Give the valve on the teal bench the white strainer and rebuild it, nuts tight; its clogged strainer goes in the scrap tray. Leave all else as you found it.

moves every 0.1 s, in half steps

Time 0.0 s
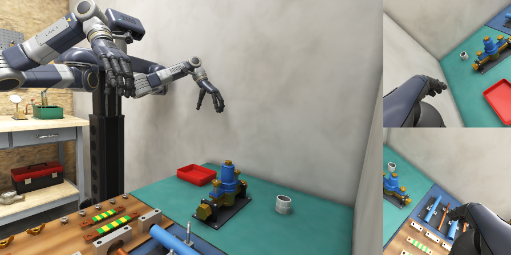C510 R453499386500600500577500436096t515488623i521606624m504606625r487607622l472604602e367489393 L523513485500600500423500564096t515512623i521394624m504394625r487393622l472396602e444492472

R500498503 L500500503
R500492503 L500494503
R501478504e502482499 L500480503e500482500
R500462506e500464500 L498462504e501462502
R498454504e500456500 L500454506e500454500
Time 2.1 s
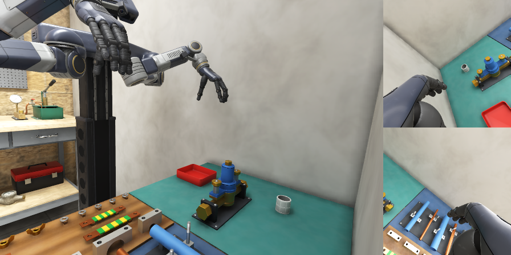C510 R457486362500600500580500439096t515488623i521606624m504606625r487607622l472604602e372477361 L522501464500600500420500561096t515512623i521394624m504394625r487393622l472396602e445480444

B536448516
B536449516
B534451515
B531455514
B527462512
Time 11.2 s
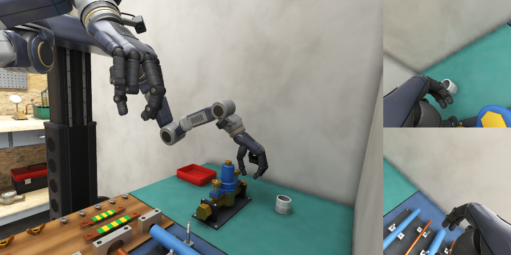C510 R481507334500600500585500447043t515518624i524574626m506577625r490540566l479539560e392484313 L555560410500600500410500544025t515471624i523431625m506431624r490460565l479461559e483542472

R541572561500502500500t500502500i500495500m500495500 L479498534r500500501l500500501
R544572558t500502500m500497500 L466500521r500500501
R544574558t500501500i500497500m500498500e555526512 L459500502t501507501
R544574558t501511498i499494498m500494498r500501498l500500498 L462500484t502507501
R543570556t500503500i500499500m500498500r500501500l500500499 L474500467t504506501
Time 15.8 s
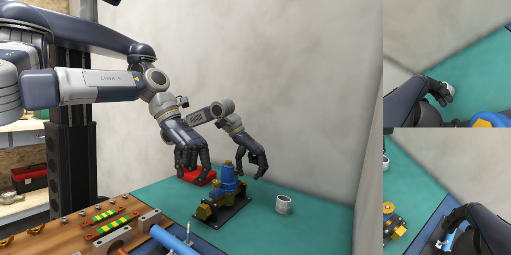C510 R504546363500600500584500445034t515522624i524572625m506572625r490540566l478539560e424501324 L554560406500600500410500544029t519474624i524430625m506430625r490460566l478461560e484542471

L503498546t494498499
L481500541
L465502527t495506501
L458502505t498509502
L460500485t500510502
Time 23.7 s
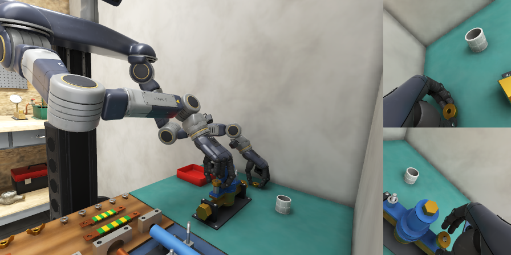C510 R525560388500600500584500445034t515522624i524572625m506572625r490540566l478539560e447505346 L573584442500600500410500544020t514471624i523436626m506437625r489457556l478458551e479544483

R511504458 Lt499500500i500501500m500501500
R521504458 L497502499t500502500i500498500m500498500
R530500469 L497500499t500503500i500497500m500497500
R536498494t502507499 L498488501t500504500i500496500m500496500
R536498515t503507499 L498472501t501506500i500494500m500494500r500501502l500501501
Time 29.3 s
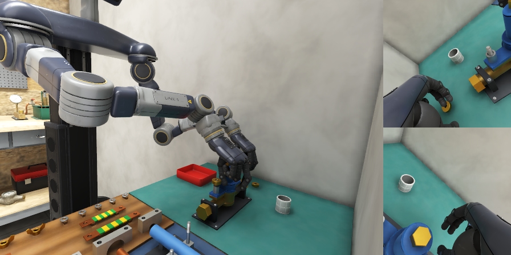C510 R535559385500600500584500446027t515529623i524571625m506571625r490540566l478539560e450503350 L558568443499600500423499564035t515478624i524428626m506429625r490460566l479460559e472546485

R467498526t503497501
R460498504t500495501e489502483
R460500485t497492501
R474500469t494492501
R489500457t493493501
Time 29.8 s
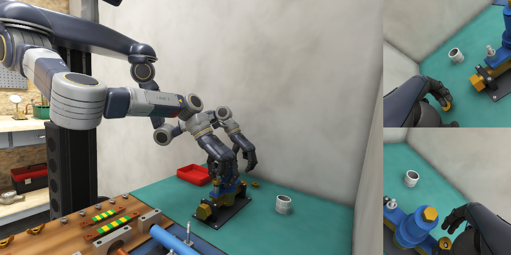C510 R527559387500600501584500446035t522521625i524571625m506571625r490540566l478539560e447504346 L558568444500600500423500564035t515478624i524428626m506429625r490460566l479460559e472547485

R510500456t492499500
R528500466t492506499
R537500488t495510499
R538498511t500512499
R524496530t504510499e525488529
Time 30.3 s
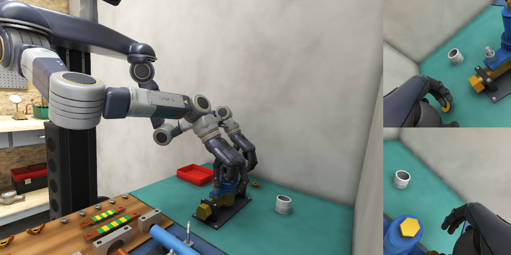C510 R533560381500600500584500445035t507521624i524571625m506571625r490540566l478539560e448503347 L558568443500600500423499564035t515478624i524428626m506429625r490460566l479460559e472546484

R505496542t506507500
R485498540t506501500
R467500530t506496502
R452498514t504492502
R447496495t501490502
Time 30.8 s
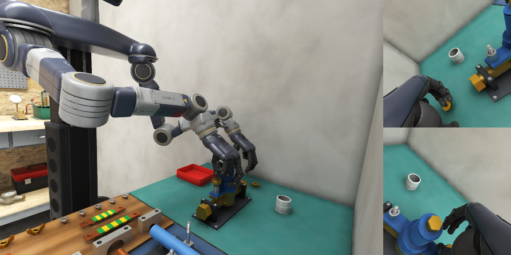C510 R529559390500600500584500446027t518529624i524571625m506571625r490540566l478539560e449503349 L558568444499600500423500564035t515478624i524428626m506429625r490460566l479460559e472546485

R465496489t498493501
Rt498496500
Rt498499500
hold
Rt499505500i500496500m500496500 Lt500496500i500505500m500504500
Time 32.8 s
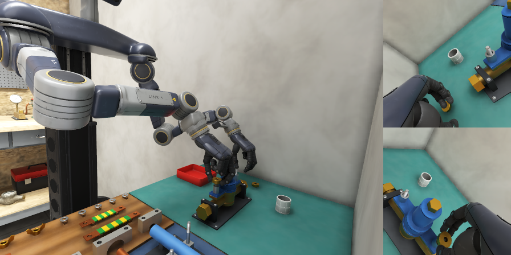C510 R525558388499600500595500468020t515529624i523563625m506565625r490540560l479539554e443503341 L558568443499600500424499565027t515474624i524432625m506433625r490460566l478461559e473546485

R497474499502492499500 L490478485
R494462502r500501498l500501499e505478492 L486470471
R487458506500496500500 L482464460
R470482517500492500500 L474460443
R452516526500488500500 L468458430
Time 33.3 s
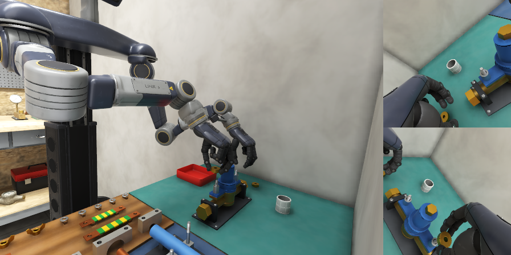C510 R522551390500600500597500474020t515529624i523563625m506565625r490541558l479540552e442500338 L554560434499600500424500565027t515474624i524432625m506433625r490460566l478461559e475546483

R439548531500482500500r499501499l500501499 L465466423e520490487
R437568535500476500500 L465480423e518492484
R438578537500476500500 L469500432e508498483
R443578534500476500500 L475520445
R453570527500480500500e476530499 L485532465
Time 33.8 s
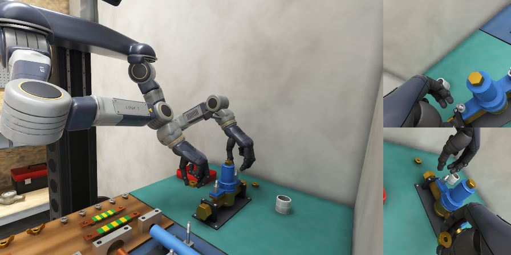C510 R506569399500600500600500495020t515529624i523563625m506565625r490542557l478541551e434510336 L546557415499600500424499565027t515474624i524432625m506433625r490460566l478461559e478545478

R463562521500486500500e482524502 L491536482
R477554512500492500500t500508498i500496499m500495498r500501499l500501500e486522504 L493532493499500498500
R488546507500496500500e491520508 L496524498
R495534503e494514506 L498510501
R497522499i499497499 L498502501
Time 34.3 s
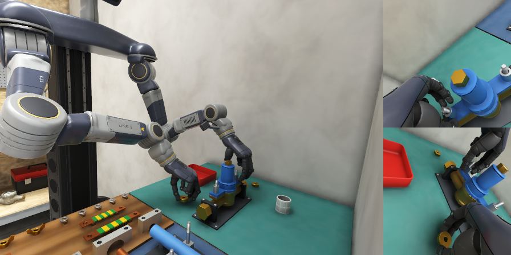C510 R501583402500600500600500502020t515529624i524563625m506565625r490543556l478542551e431516338 L545565412500600500424500564027t515474624i524432625m506433625r490460566l478461559e475546478

R497510499
L498498501
hold
R498498501
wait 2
L497498499
R499498498
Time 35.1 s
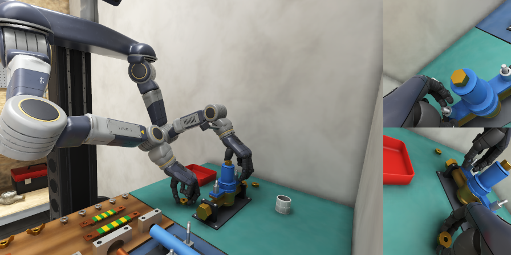C510 R501584402500600500600500502020t515529624i524563625m506565625r490543556l478542551e430517338 L545565412500600500424500564027t515474624i524432625m506433625r490460566l478461559e474546478

L497498499
hold
hold
R497500499t500504499i500498499m500498499 L498500501t500496500i500505500m500504500
R497502499t500501500i500499500m500499500
Rt500498500i500502500m500502500 Lt500496500i500505500m500504500
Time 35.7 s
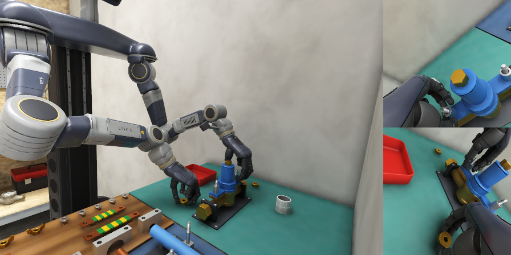C510 R501585402500600500600500502021t515528624i524564625m506565625r490543556l478542551e430517338 L545565412500600500424500564020t515471624i524437625m506436625r490460566l478461559e474546478

Rt500497500i500503500m500503500 L498500501t500496500i500505500m500504500
Rt500496500i500504500m500504500 Li500505500m500504500
Rt500494500i500506500m500505500r500499502l500500501 Lt500497500i500505500m500504500
Rt500494500r501497503l501497503 Lt500496500i500506500m500504500
Rt500494500m500503500r500498506l500499503 Lt500501500i500500499m500505500
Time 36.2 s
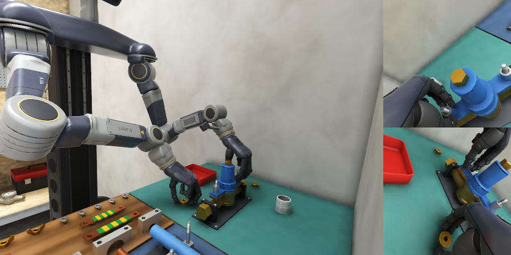C510 R501585402500600500600500502033t515523624i524571625m506571625r490540558l478540553e430517338 L545565412500600500424500564012t515469625i524442626m506441625r490460566l478461559e474546478

Rr500499504l501498506 Lt500499500i500502499m501500500
R498498501t500497500m500502500r500500503 L497498499t501494499i499503499m500501499r500500499
R498486501r500500502 L497486499t501489497i499506499m500502498r500500497l501499498
R498470501t500500501m500501500r500500502l500500502 L498472501t501490497
R500454500500502500500t500502500m500499500r500500502 L498456501i499506498m500504498r500500497l501499497
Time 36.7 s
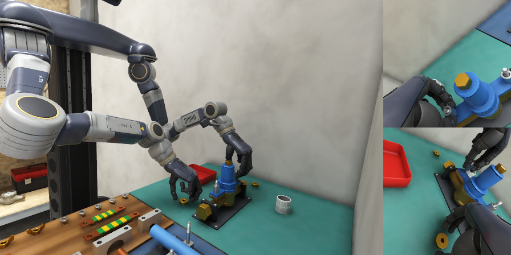C510 R501580402500600500600500502037t515519625i524571625m506573625r490540563l478539559e431515337 L545561412500600500424500564010t515467624i524443626m506441625r490460564l479461558e476546478

R503442498500508500500r500500502e514476491 L498444501m500505498r500500497
R515430490500518500500t500502500r500500502l501500501e522472498 L501442502l501500498
R529424482500528500500e527472504 L509454506t501491498r500500497l500500498
R537428479500532500500e531474511 L530492521l500500498
R540436477500534500500e534476516 L551536536t502490497r500499497l500500498
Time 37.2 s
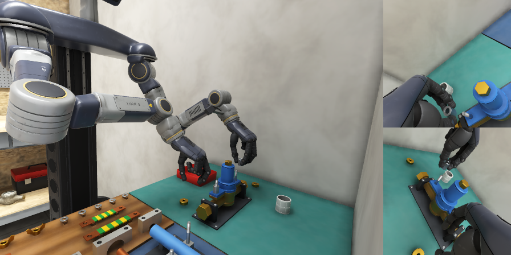C510 R508562398500600500598500480035t515522625i524571625m506572625r490540566l479539560e436509337 L550553415500600500424500565010t515467624i524443626m506441625r490460560l479460554e483542478

R542444476500536500500e533478519 L562560541r500499497l500499498
R545452474500536500500e534476521 L563568543t502489497i499506498l500499498
R548464472500532500500 L560570542t502488497m499506498r500499498l500499498
R547480470499530498500 L557568537i498507498
R539510475499528498500 L549560533r500499499l500499499
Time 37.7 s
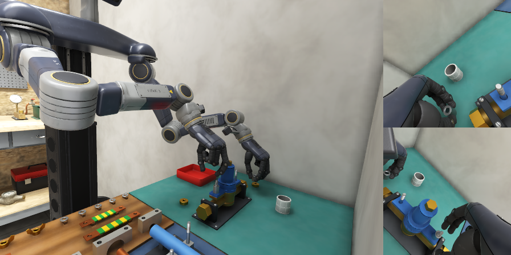C510 R521552390500600500587500450035t515522625i524571625m506572625r490540566l479539560e445503343 L567572426499600500424500565009t515466624i524443626m506442625r490459557l478459551e483542481

R530534481500524500500 L539552528m500505498r500499499
R516544488500520500500 L527544521
R506544494499518498500 L517538513
R501536497499512498500e505510516 L506528506
R497526499500508500500 L498518501
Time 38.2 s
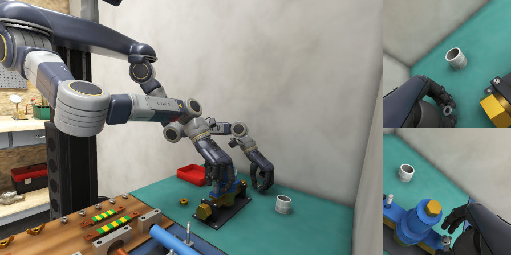C510 R525564388500600500577500437035t515522625i524571625m506572625r490540566l479539560e448507349 L573583430500600500424500564009t515467624i524443626m506442625r490458556l478458551e485541481

R496512498 L494510499
hold
hold
L497498499
Rt500505500i500497500m500496500 Lt502491497i499506498m500503498r500499500
R498500501i500496500 L497500499t501497499i500502499m500501499
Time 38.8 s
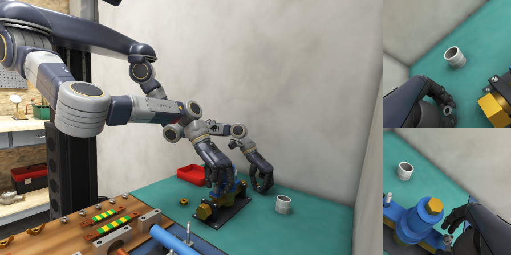C510 R525565388500600500577501436033t515522625i524571625m506571625r490540566l479539560e448508350 L573584430500600500424500564009t515467624i524443626m506442625r490458556l478458551e484541481

Rt500505500m500495500 Lt500501500i500499500m500499500r500501500
Rt500505500i500496500m500495500 L497500499t500502500i500497500m500498500r500501500
Rt500505500i500496500m500495500 Lt500503500i500496500m500497500
Rt500505500m500495500 Lt500504500i500496500m500495500
Rt500505500i500496500m500495500 Lt500511500i499487500m500488501r500500503l501502502
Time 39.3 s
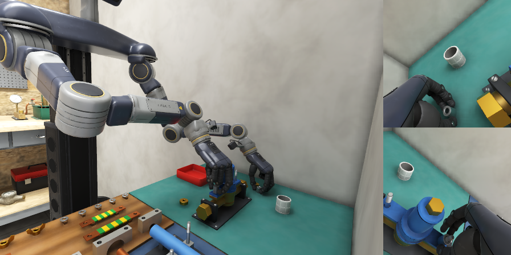C510 R525565388500600500577501436018t515530625i524564625m506563625r490540566l479539560e448508350 L573584430500600500424500565016t514470624i524439626m506439625r490458556l478458551e484541481

Rt500505500i500496500m500495500 Lt501517500i499481500m500482501r500501504l501503503
R497500499499500498500t500500499i500496500m500495500 Lt501513500r500501507l500501504
R497500499i500496500m500498500 Ll500501503
Ri500496500m500501499 Lr500501504
Ri500496500m500501500 Ll500500502
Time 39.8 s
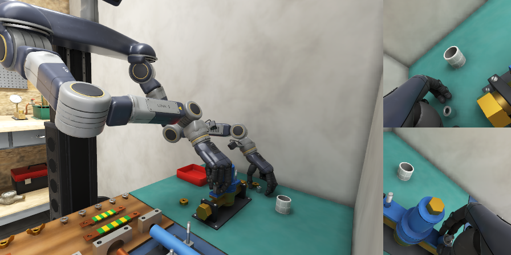C510 R525565388500600500577500436013t516530624i524559625m506559626r490540566l479539560e448508350 L573584430500600500424500565050t515485624i523421626m506421626r491459563l478461555e484541481

Rt499500500i500496500 Lr499500502l500500502
Rt500501500i499500500
R497496499t500505499i499499499m500498499r500500499l500500499 Lr500500502l501500502
R497486499r500500497l500500497 Lr500500501
R497474499t500505499i500498499m500497499 L497496499l501500502
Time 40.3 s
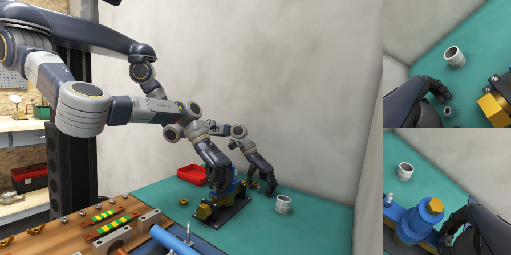C510 R525564388500600500577500436012t515532624i523557625m506559625r490540565l479539559e448508350 L573584430500600500424500564050t515486624i523420626m506421626r490460566l479461558e484541481

R497458499i500497499m500497499r500500497 L497484499
R497444499t500506499r500500497l500500498 L497468499l500500501
R496436500500498500500t500507498i499496499m500496498l501501498e508470490 L497452499
R492440503500494500500r500500497l501501498e507468489 L490442495
R481460515500488500500t501507498r500501497l501501498 L470436479500502500500
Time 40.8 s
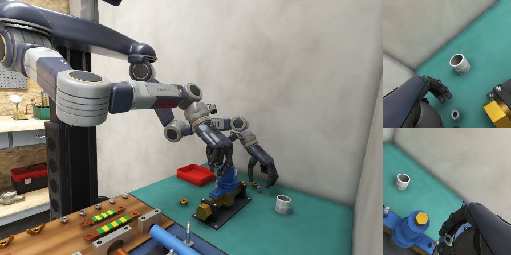C510 R525550389500600500578500437010t515532624i523556625m506559625r490540560l479540555e449501348 L572575430500600500424500564050t515486624i523420626m506421626r490460566l479461560e486540481

R469486526500480500500l500500498 L449434461500506500500
R460510535500472500500t501508498r500501498l500500498 L435436449500510500500
R456528540500468500500r500501498l500500498 L428438446501512502500e501500494
R458538538501466502500i500496499m500496499 L427440445501512502500
R463538535501464502500l500501498e478518483 L429444443500512500500
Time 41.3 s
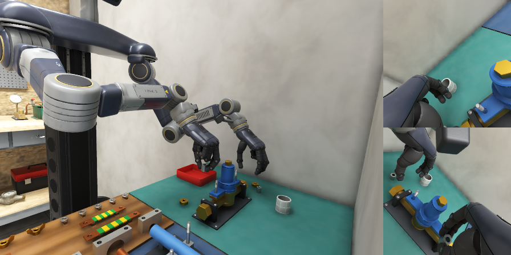C510 R515553398500600500592500460010t515533624i523556625m506559625r490541557l479541552e445505344 L556558417500600500429500571050t515486624i523420626m506421626r490460566l479461560e484541479

R464538532500464500500t500508498r499501499e478514483 L428450442500512500500
R464540530502466499500t500509498i499495499m499494498e479514485 L427458445500512500500
R465542531502466499500r499501499 L433470450500510500500
R467542530500464500500t501510497 L442488456499506503500
R465544531500464500500i499496498 L460510471499504503500
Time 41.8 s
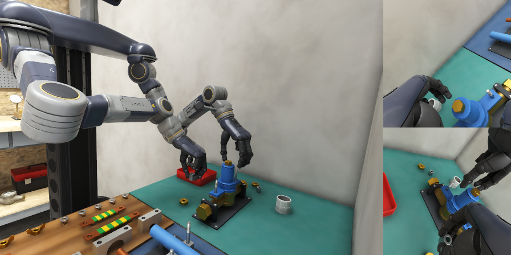C510 R506565407500600500600500493009t515533624i524555625m506559626r490542556l478541551e439509340 L537548402500600500436500577050t515486624i523420626m506421626r490460566l479461560e485541475

R464548532500466500500m500494497r500501500 L478526483500504500500
R467550533500468500500i499496498e488512496 L489526493
R471550528500474500500t500510497e493510500 L496520498
R480548517500484500500e490516504 L499510503
R491540508502492499500e492516505
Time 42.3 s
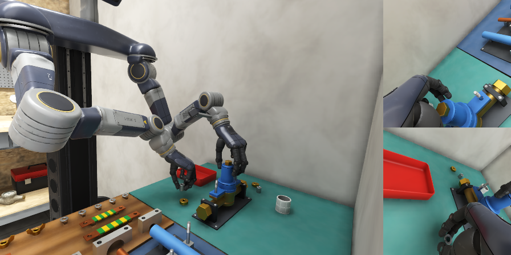C510 R498579414500600499598500519008t516533624i524555625m506559625r490543556l478541551e436514340 L535554400500600500438500578050t515486624i523420626m506421626r490460566l479461560e481543475

R497530502 L498498501
R497520499
R497510499
hold
hold
Rt500507498i499497499m500495498 L498500501t500496500i500505500m500505500
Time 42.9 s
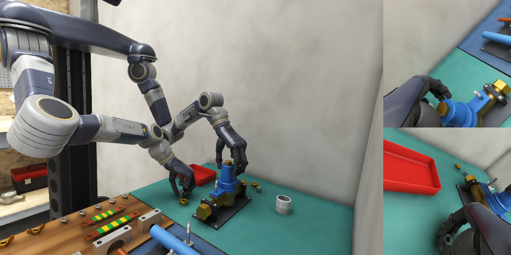C510 R498584415500600500598500520008t516533624i524555625m506559625r490543556l478541551e435516341 L535554400500600500438500578050t515486624i523420626m506421626r490460566l479461560e481543475

R500500500500502500500t500503499i500499499m500498499 Lt500495500m500506500
Rt500499500i500501500m500501500 Lt500495500i500506500
R498498501500498500500t500498500i500502500m500502500 L498500501t500496500i500506500m501506500
R497488499t500497500i500504500m500504500 Lt500496500i500507500m501506500
R497476499t500496500i500504500m500504500 Lt500496500i500507500m500506500
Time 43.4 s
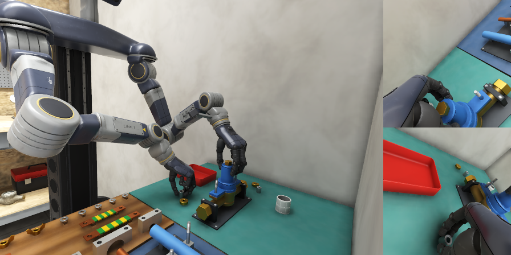C510 R498584415500600500598500520012t516531624i524556625m506560626r490543556l478541551e435516341 L535554400500600500438500578038t515480624i523428626m506428626r490460566l479461560e481543475

R499462498500502500500t500488500i500515500m500512500r500498503l500500503 Li500504499m500503499
R500456493500504500500t500481501i500522501m500519500r500497504l500499503 Lt501487497i499506498m499505497r500500498l500500498
R503454482500508500500t500483501i500522501m500519500r500498507l501498506e505474485 Lt501479495i499510497m500509496r500500497
R506458472500512500500t500489500r500500504l500499504 Lt502476494i499512497m500511496l501500497
R507466470500510500500r500500503l500500503 Li499513497m500512496r500500497
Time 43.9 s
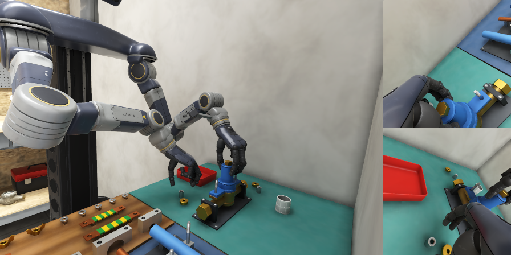C510 R499572411500600500599500515056t515511625i524582626m506582626r490541562l478540556e435511337 L535555400500600500438500578033t515479624i524430626m506430625r490460564l479461558e481543475

R506474472500508500500r500500502l500500502 Lt502477494r500500497l501499497
R504482481m501500500r500500502
R502488489498502501500r500500502 L497496499r500500497l500500498
Rr500500502l501500501 L497488499l500500498
R499498498 L497476499r500499497l500500498
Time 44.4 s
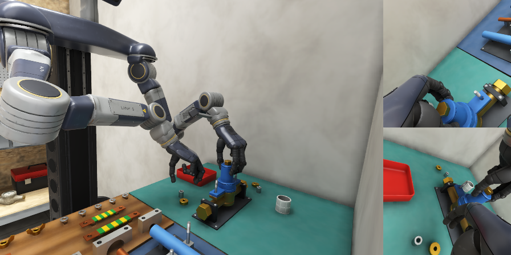C510 R501568406500600500599500511059t515510624i524583626m507584626r490541565l478540558e434508335 L535554400500600500438500578033t515479624i524431626m507431625r490460560l479460554e481543475

L498462501
Rl500499501 L498448501r500499498l500499498
L497440499
L497438499m499511497r500499498
L498446501
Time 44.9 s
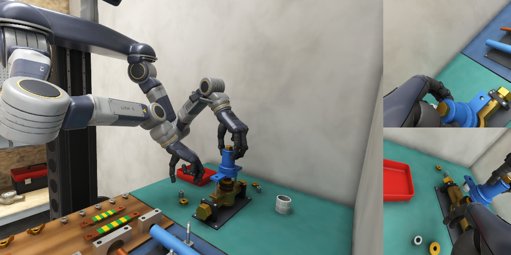C510 R501568406500600500599500511059t515510624i524583626m507584626r490540566l478539560e434508335 L535541400500600500438500578033t515479624i524431626m506431625r490459557l478459551e489539472

L498456501
L497466499r499498499l500499499
L497476499
hold
hold
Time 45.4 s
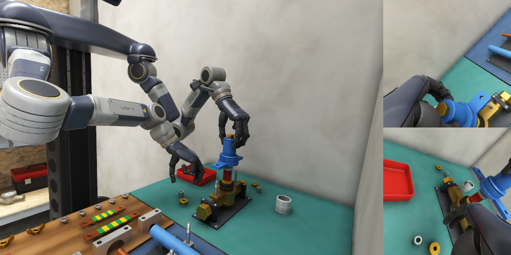C510 R501568406500600500599500511059t515510624i524583626m507584626r490540566l478539560e434508335 L535533400500600500438500578033t515479624i524431626m506431626r490457556l478458550e493535470

hold
R498498501500502500500 L500488507
L502482518e511492510
L508484535
R497496502 L514490552
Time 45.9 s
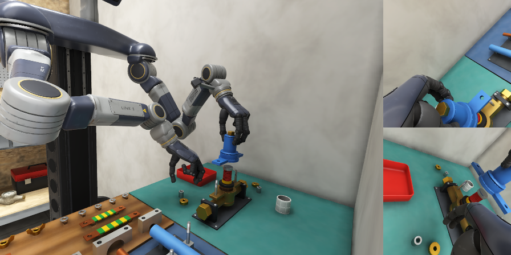C510 R501568406500600500600501510059t515510624i524583626m507584626r490540566l478539560e435508335 L536531404500600500438500578033t515479624i524431626m506431626r490457556l478458550e494534472

R497484502 L520500573
R500468500502502499500 L524510587
R506452498500510500500e513478499 L527520594
R514440496500518500500e526472507 L528528596
R535434495499526498500e535474518 L528536593
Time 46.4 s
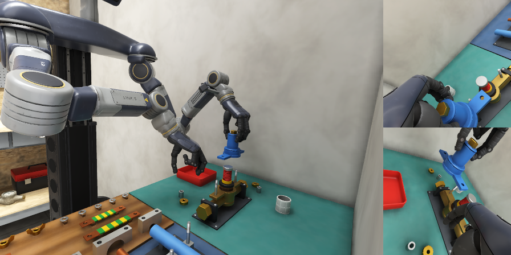C510 R503558405500600500600500502059t515510624i524583626m507584626r490540566l478539560e437504335 L543535427500600500438500578033t515479624i524431626m506431626r490457556l478458550e488539483

R554436492500534500500e545472530 L526544590
R566448489500536500500e548472538 L526552585
R574464486500536500500e547476544 L524560579
R580480485500538500500e547482551 L520566568
R583492485499536498500e543488556 L515572557
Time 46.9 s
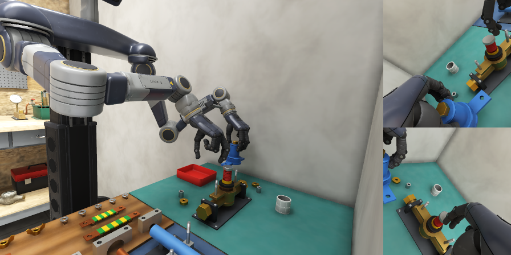C510 R522546402499600501595501469059t515510624i524583626m507584626r490540566l478539560e450497346 L551551450500600499438500578033t515479624i524431626m506431626r490457556l478458550e477544489

R572510487499530498500e535494556 L510572541
R556530488499522498500 L504566526
R531550492499512498500 L500556512
R507564496 L498544504
R496562498 L496530500
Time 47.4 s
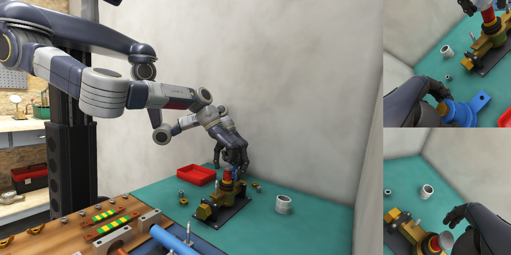C510 R535556400499600500588501453059t515510624i524583626m507584626r490540566l478539560e455500357 L553569457500600500438500578033t515479624i524431626m506431626r490457556l478458550e469547488

R497552499e496520509 L497518499
R497538499e500512507 L497506499
R496526500
R497512499 Lt502476493i497513496m501511496
R497502499
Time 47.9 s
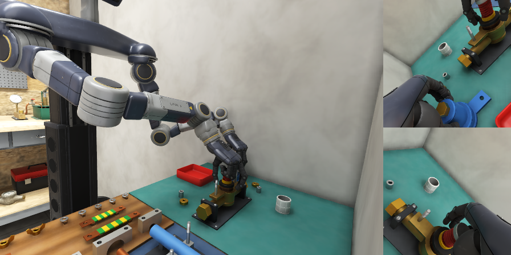C510 R535566400500600500588500453059t515510624i524583626m507584626r490540566l478539560e454504358 L553572457500600500438500578033t515479624i524431626m506431626r490457556l478458550e468548487

hold
hold
R497498499500502500500
hold
Rt500505500i500496500m500495500 L497498499t501488498i499506499m500505499
L497500499t500500501i500501500m500501500
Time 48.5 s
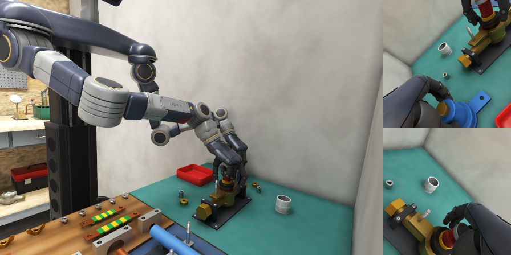C510 R535566400500600500588500452057t515510624i524583626m507583626r490540566l478539560e454504359 L553572457500600500438500578034t516479624i523431625m507431626r490457556l478458550e468548487

R496498498t500505500i500496500m500495500 Lt500501500i500498500m500498500
Rt499504500i500494500m500494500 L497500499t500502500i500497500m500497500
R497500499t499504500m500494500 Lt500503499i500496500m500496500
Rt499499500i500494500m500494500 Lt500507500i500492500m500491500r500501502l500501501
Ri500494500m500499500 Li500492500m500491500r501504504l501502505
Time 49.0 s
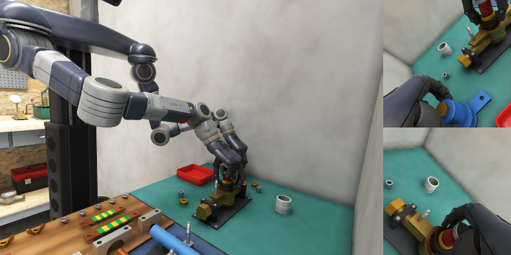C510 R535566400500600500588500452045t515515625i524575626m507575626r490540566l478539560e454504359 L553572457500600500438500578044t515484624i523425626m507426626r490457556l478458551e468548487

Rt500499500i500493500 Lt500503500r500501505l500501504
Rt501504500i499497499m500497499 Lr500501503l501502506
Rt501513498i499495498m499493498r500500498l501501498 Lr500499505
Rt502521497i498492498m499490497r500500497 Ll501501504
Rt502523496i499490498m500490497l501500497 Lm499500499
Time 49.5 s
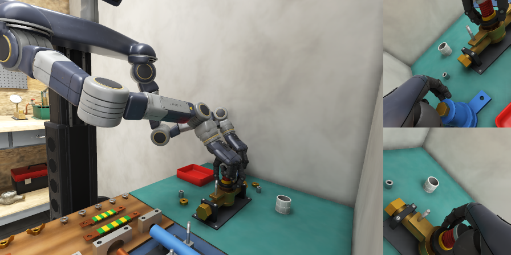C510 R535566400500600500588500452043t515515624i524572625m506573625r490541565l479539559e454504359 L553572457500600500438500578053t515487624i523420626m507419626r490459562l479461557e468548487

R497492499i499489498m500489497r500500497l501500497 L497490499r500500502
R497480499t501521496r500500497 L497476499l500500501
R497464499l500500498 L497462499
R496448498r500500497l500500498 L499448498r500501501
R488436489500494500500e498472475 L491444482
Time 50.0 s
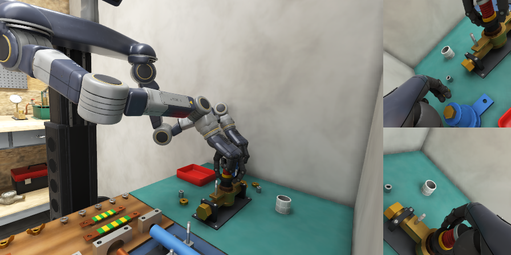C510 R535559400500600500588500452041t515516624i524572625m506573625r490540560l479539555e455502357 L553564457500600500438500578053t515487624i523420626m506419625r490459565l478461560e471547488

R476430473500488500500r500501497l500501498e486470452 L482448457
R463428457500482500500e470474434 L475458431
R455428448502476499500e456478424 L469466411
R453432449500474500500r500501498l500501498e455476429 L467472403
R459438455500478500500e458476441 L467480403
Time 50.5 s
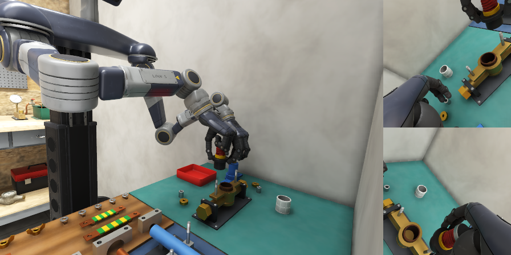C510 R526540389500600500595499469041t515516624i524572625m506573625r490541558l478541552e446495340 L547554437500600500438500578053t515487624i523420626m506419625r490460566l478461560e475546485

R466448465500482500500 L467488403
R472460471500486500500r499501499 L466496401
R479470478501492502500 L467506403
R485478484501496502500 L468518409e510494479
R490488492 L471528421e506498484
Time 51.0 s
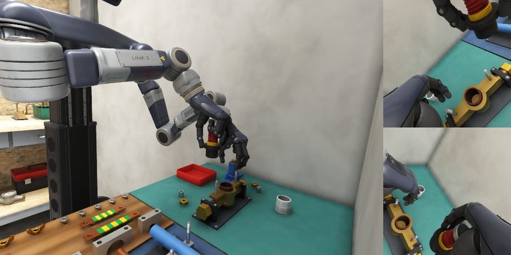C510 R519530381500600500598500480041t515516624i524572625m506573625r490542556l478541551e438491331 L538554410500600500438500578053t515487624i523420626m506419625r490460566l478461560e478545478

L478538438
L484544460
R498496501 L492542479
L495536492
L496526498
